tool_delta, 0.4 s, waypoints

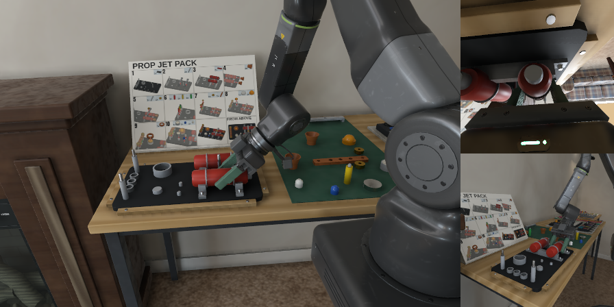R -41 389 637, -74 67 -4, 6 0 -100, 49. Camera 1229, -2 45 89, 100 4 0

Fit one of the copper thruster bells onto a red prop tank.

R492500483500500500507
